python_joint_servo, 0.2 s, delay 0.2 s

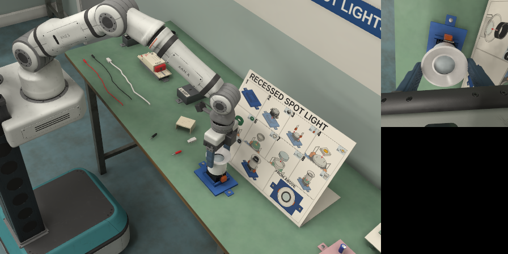R joints 65 52 70 0 58 -168, 345 -608 106, 0 0 -100, 97 23 0, 77. Torso joints 506. Camera -342 -1278 1086, 48 56 -67, 78 -62 4
arm.servo_j([1.132, 0.910, 1.218, -0.001, 1.019, -2.931])
arm.gripper.move(0.077)
torso.move(0.506)

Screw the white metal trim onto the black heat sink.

arm.servo_j([1.134, 0.911, 1.221, 0.003, 1.012, -2.289])
arm.gripper.move(0.072)
